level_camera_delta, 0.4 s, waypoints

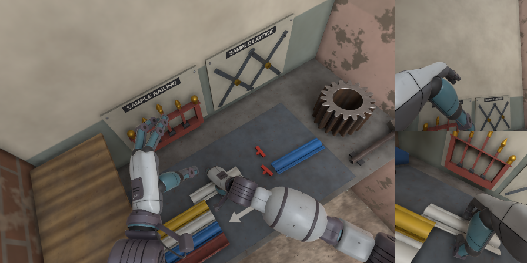R -83 1008 313, -15 99 -3, -47 -4 88, 29, tips 23 24 135, 24 92 135, 9 55 83. L -130 490 253, 37 54 75, 43 62 -66, 119, tips 21 14 152, 30 -130 154, 6 -130 154. Camera 1017, -14 85 50, 99 16 0

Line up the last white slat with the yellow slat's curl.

R471500484500500500499t500500501i500500501m500500500 L500500500t500500500i500500500m500500500
